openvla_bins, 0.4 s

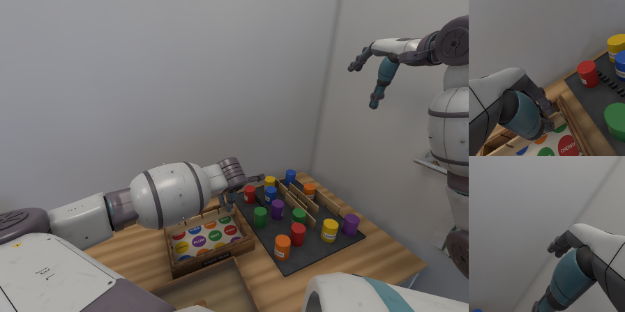R 374 -208 621, -4 45 89, -12 -89 44, 119, tips 21 -14 152, 30 130 154, 6 130 155. L -26 188 816, 4 86 51, 37 46 -81, 0, tips 21 -49 153, 33 -69 155, 8 -68 154. Base. Camera 663, -3 -88 -48

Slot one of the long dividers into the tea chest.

128 128 128 128 128 128 255 128 128 128 128 128 128 128 128 128 130 134 132 125 126 132 0 128 128 128 128 128 128 128 128 128 128 128 128
